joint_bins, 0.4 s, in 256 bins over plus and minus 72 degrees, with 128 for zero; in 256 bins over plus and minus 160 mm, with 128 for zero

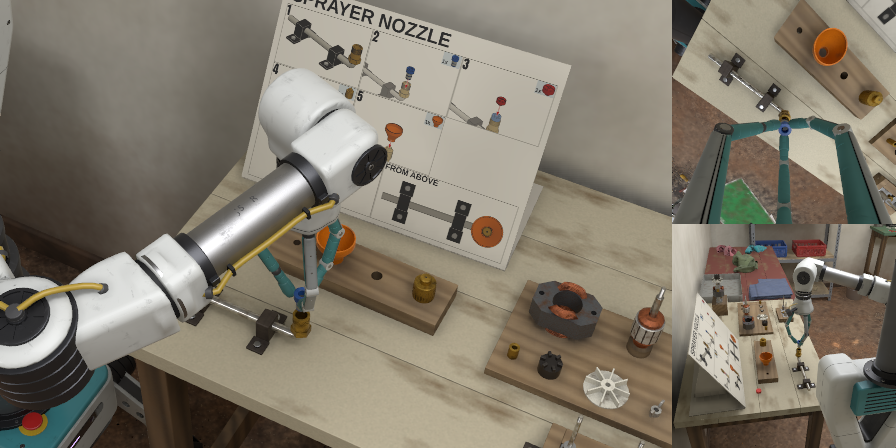R joints 94 21 -78 88 -93 100 -122, 540 18 112, 0 0 -100, 99 13 1, 15, tips 0 -12 199, 12 8 199, -13 8 199. Torso joints 263. Camera 890 -743 1123, -26 64 -73, 91 42 5

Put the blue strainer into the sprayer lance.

126 128 127 129 126 126 128 0 128 128 128 128 128 128 128 128 128 128
